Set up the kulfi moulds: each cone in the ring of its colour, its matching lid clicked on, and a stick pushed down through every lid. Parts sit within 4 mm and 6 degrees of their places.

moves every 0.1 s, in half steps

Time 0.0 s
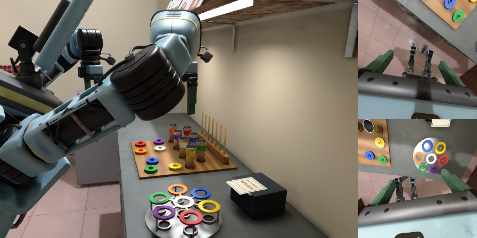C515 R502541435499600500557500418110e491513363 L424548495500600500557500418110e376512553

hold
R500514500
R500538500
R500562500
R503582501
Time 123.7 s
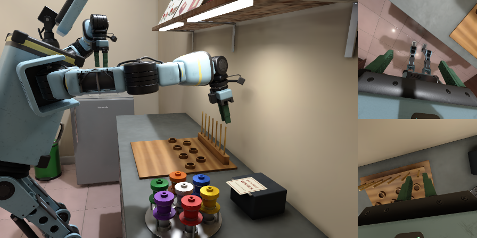C515 R549568505525597506524500403026e475520453 L403525598500600500558500418110e360503653

hold
hold
R500518500
R500536500
R500554500
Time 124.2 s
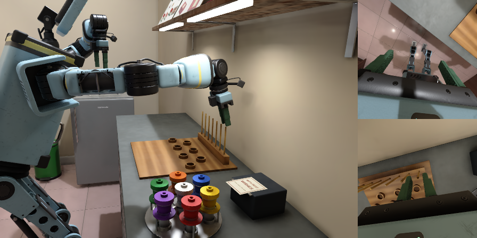C515 R549572505525597506524500403026e475522453 L403525598500600500558500418110e360503653

R500562500
R500556500
R500542500500500500474
R500522500
R500510500
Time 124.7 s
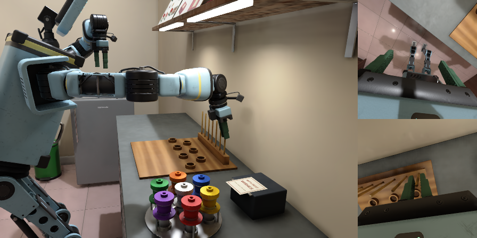C515 R549585505525597506523500403008e475526453 L403525598500600500558500418110e360503653

hold
hold
hold
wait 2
R500486500
R499470498
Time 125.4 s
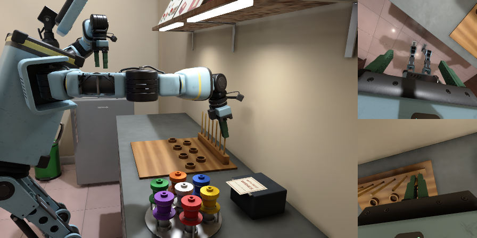C515 R548584505525597506523500403005e475526453 L403525598500600500558500418110e360503653

R500456500
R500450500e498476501
R499430498
R495418489
R487428461500508500500
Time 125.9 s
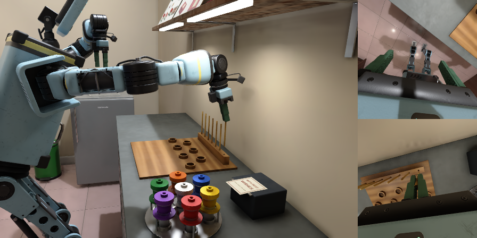C515 R548565503525597506523500403005e474520452 L403525598500600500558500418110e361503653

R478454427500516500500
R470476408500520500500
R469490402501520502500
R468496400501522502500
R469496402500522500500
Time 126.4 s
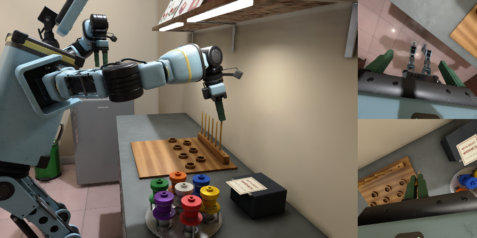C515 R540560478526597501504500400005e465521434 L403525597500600500558500418110e361503653

R468496400498522501500
R469496402499522503500
R469496402500522500500
R468496400500522500500
R467496398500524500500
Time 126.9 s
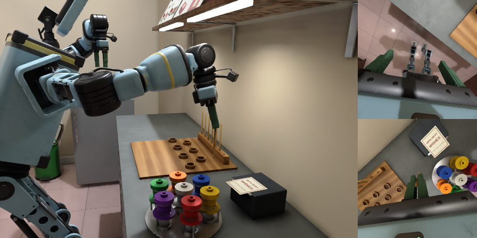C515 R531558450526597496482500402005e452527419 L403525598500600500558500418110e360503653

R466496401500524500500
R469496402498522501500
R469498402499522503500
R468500400500522500500e461526475 Le500498500
R468500400500522500500e463528478
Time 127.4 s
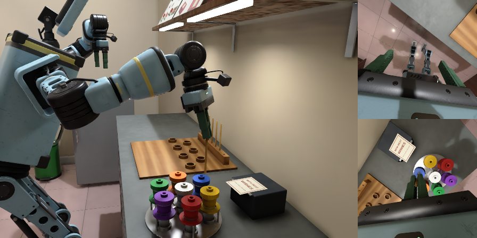C515 R522557422524597490462500408005e440532410 L403525598500600500558500418110e360503653

R467500398500522500500e467520481
R468500404498522501500e469514484
R472500418498518501500e476512489
R482500441500514500500
R491500468
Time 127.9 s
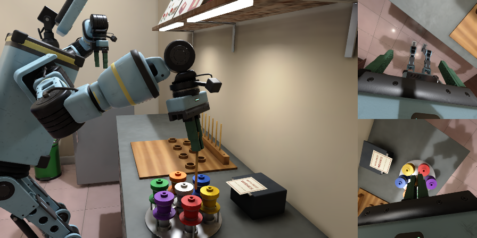C515 R515557402522597487448500415005e433537406 L403525597500600500558500418110e360503653

hold
R500500500
hold
R499502498
R492508491
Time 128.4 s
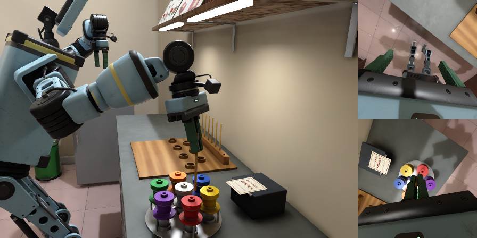C515 R515557400522597487447500415005e432537406 L403525598500600500558500418110e360503653

R487514482
R489514486
R496512493
R500510500
R501512502
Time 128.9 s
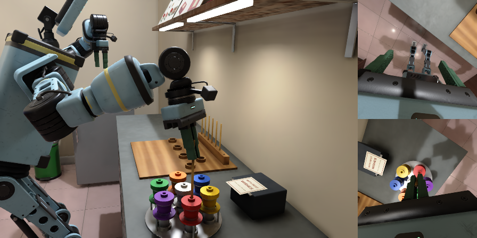C515 R513561398522597487447500415005e429538405 L403525598500600500558500418110e360503653

R500512500
R500512500
hold
hold
R501508497
hold
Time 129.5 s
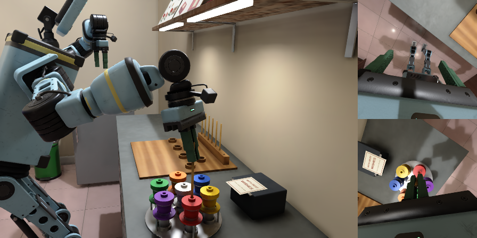C515 R513562398522597486447500415005e429538404 L403525598500600500558500418110e360503653

R501510497
R502528499
R500548500e489516497
R499564498
R502572499
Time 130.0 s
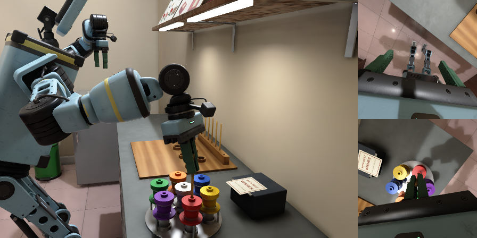C515 R513569398522596486447500415005e427540404 L403525598500600500558500418110e360503653

R502576499
R500572500e489514497
R499560498e492512498
R501546497e493512500
R502526499e497502499
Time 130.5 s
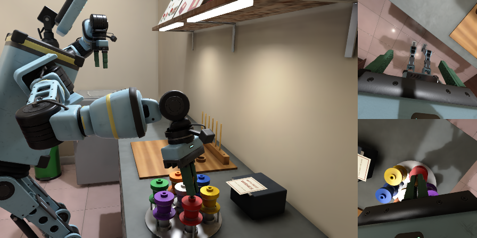C515 R513584398523596486447500415005e424543403 L403525598500600500558500418110e360503653

R500516500e500502500
hold
hold
R501522497
R501526497
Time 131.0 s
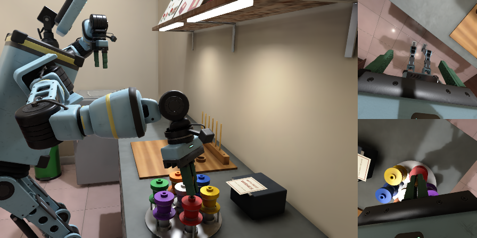C515 R513584398523596486447500415005e424543403 L403525598500600500558500418110e360503653

hold
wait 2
R501530497
R501534497
R501536497
hold
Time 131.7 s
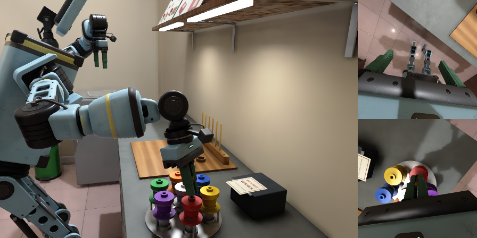C515 R513584398524596485447500415005e424543403 L402525598500600500558500418110e360503653

hold
hold
R501516497502500503521
R501496497
R503468498
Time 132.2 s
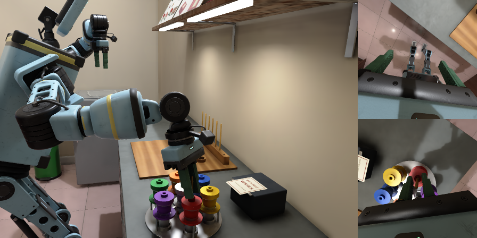C515 R513585398522596486447500415022e424543403 L403525598500600500558500418110e360503653

R501432502e515494505
R501412513
R506410529500498500500
R518442562501488502500
R527476592500480500500e535486514
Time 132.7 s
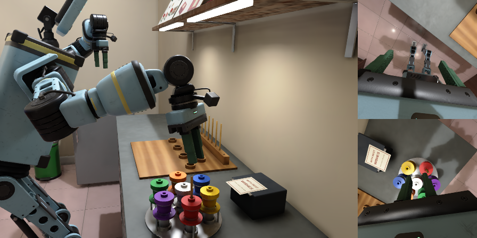C515 R515565405523597488450501413026e430538405 L403525597500600500558500418110e360503653

R532496607498478501500e537490517
R531500610500478500500
R531502610500478500500
R530504611500478500500
R530504611500478500500
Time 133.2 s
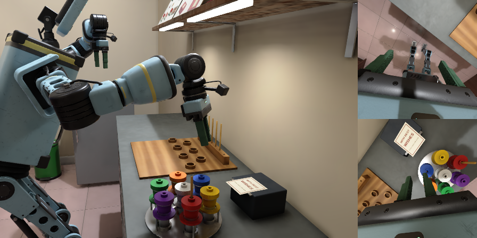C515 R524565438525597492471499404026e441533410 L403525597500600500558500418110e360503653

R531502610500476500500
R532502607502478499500
R531502610502478499500
R529502610500478500500
R530502608500476500500e553472554
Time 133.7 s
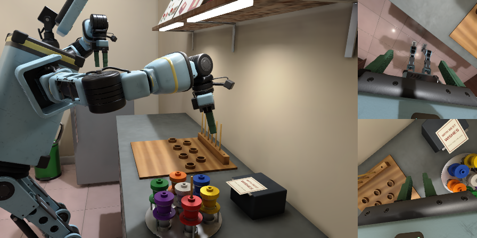C515 R532566468526597498493500400026e456526422 L403525597500600500558500418110e360503653

R530502608500476500500e552472560
R530502608502478499500e549474563
R530504608502478499500e548478569
R530500608500478500500e543478577
R530500608500478500500
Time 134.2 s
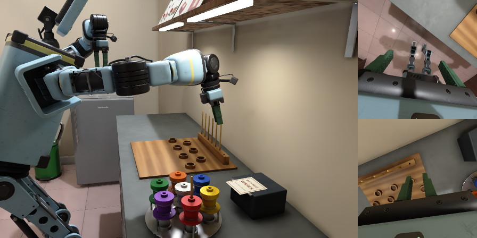C515 R540567495525597503512500401026e469519441 L403525597500600500558500418110e360503653

R528502605500478500500
R523508589499482498500
R518508567501486497500
R510506534502492499500
hold
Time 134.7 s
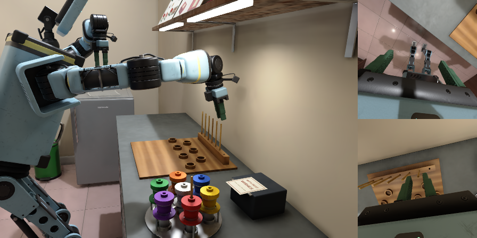C515 R545568516525597507527500404026e476518458 L403525598500600500558500418110e360503653

hold
hold
R500518500
R500536500
R502554499
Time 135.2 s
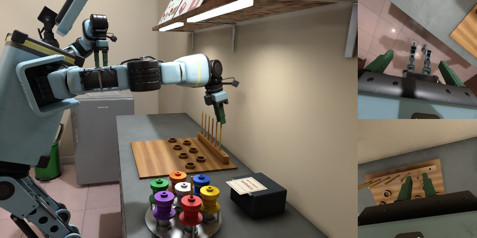C515 R545572516525597507527500404026e476519458 L403525598500600500558500418110e360503653

R502560499
R500556500
R500542500500500500474
R500524500
R500510500
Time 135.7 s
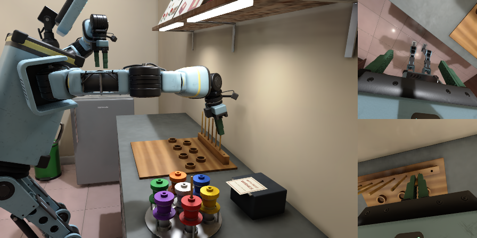C515 R545584516525597507527500404005e477524458 L403525598500600500558500418110e360503653

hold
hold
R500486500
R500466500
R500450500
R498444497e497472499
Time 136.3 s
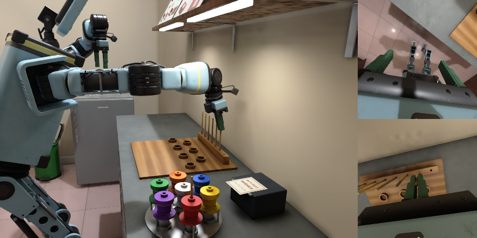C515 R545578516525597507527500404005e476522458 L403525598500600500558500418110e360503653

R497424492
R491410482500502500500
R477434448500510500500
R465466414500518500500
R458486399501522502500
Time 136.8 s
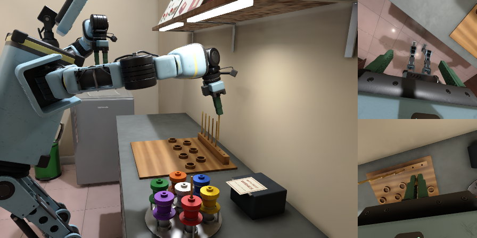C515 R541561505526596505520500402005e472516448 L403525598500600500558500418110e360503653

R456494396499524503500
R454496397498522501500
R455498398500522500500
R456496396501524502500
R456496396499524503500
